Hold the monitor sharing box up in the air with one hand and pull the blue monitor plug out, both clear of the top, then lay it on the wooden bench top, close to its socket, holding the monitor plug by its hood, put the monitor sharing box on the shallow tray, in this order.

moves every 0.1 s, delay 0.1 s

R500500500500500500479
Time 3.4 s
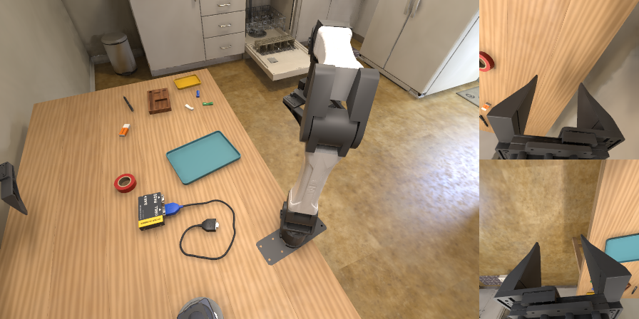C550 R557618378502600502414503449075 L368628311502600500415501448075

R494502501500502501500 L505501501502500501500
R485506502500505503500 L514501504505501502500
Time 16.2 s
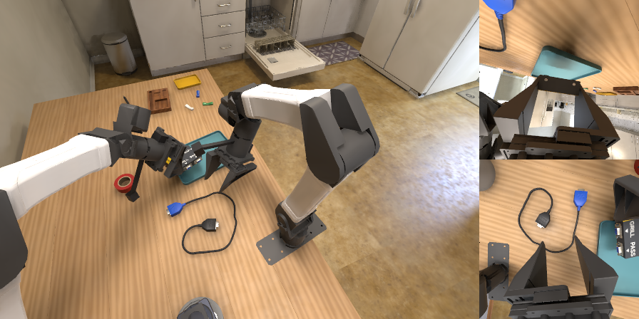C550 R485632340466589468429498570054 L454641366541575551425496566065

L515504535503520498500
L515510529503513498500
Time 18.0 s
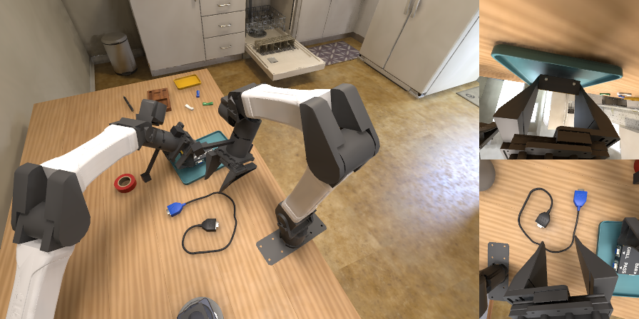C550 R485632340466589468429498570054 L461654381552575541442496581065

L502521492
L499520494496500501510
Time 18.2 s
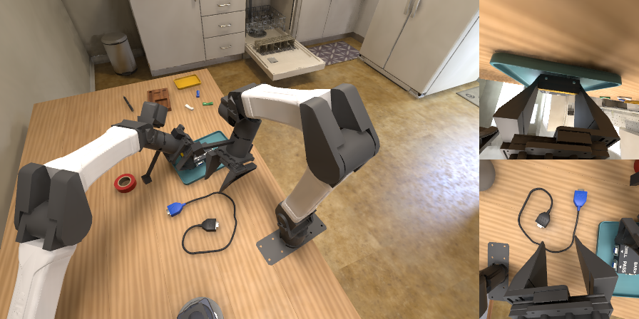C550 R485632340466589468429498570054 L461655381552575540442496582065

hold
hold
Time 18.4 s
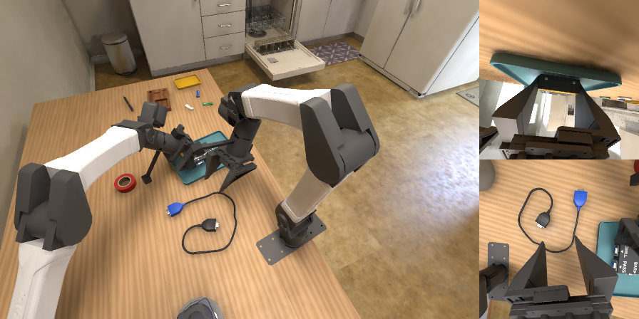C550 R485632340466589468429498570054 L461655381552575541442496581075

hold
L500519492
L500512492
L499503492
L499492492
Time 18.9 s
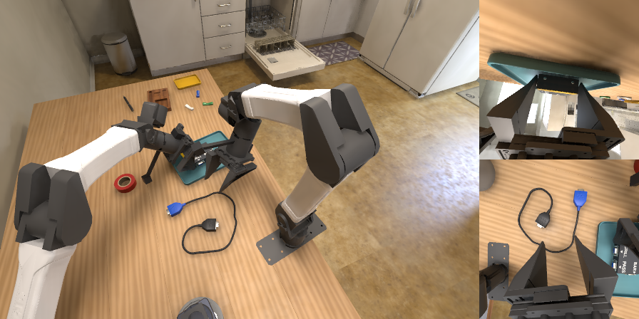C550 R485632340466589468429498570054 L461655381552575541442496582075

L501478495498500501500
L501466497
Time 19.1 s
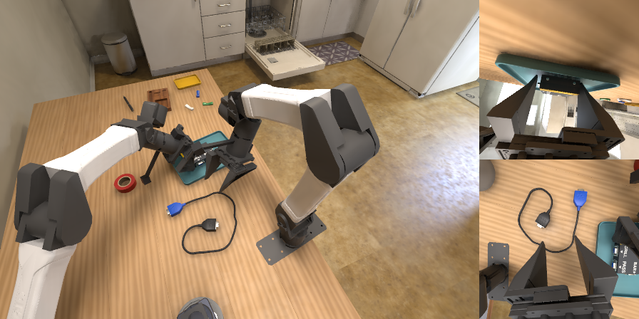C550 R485632340466589468429498570054 L460654379552577538442499582075

R499494501 L499461493
L496458486
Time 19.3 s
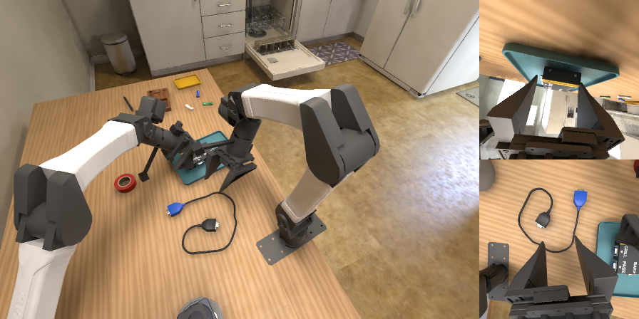C550 R485632340466589468429498570054 L460650379552577537442499582075

L494456483502500500500
L495461484
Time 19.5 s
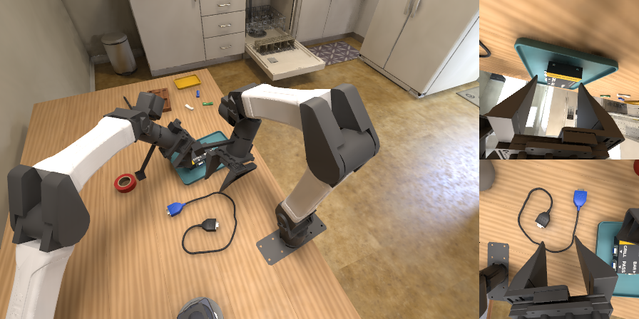C550 R485632340466589468429498570054 L459645377551578536442500582075

L496470488
L497484491
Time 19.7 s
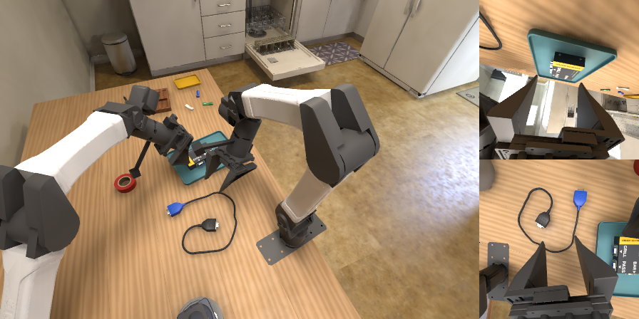C550 R485632340466589468429498570054 L458638374551577537442499582075

hold
hold
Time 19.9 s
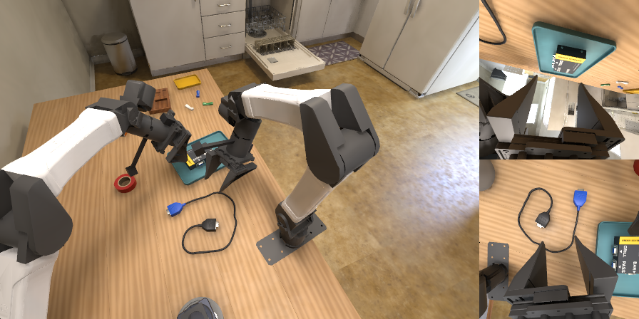C550 R485632340466589468429498570054 L458635373552576538442498581075

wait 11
R499494500501500502500
hold
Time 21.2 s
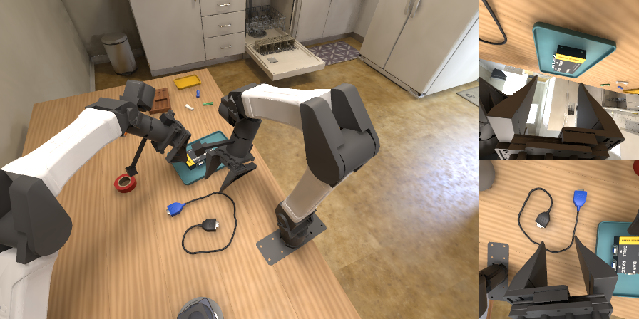C550 R485632340466589468429498570054 L458635373552577538442498582075

hold
hold
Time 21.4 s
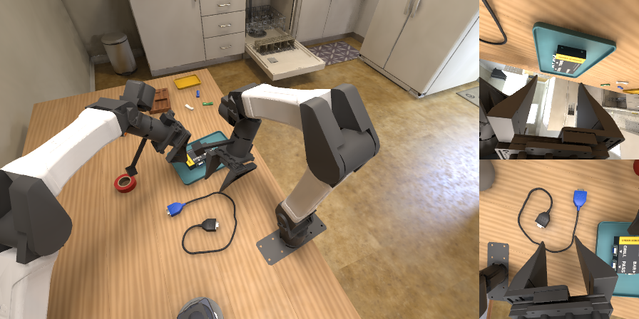C550 R485632340466589469429498570054 L458635373552577538442498582075

done
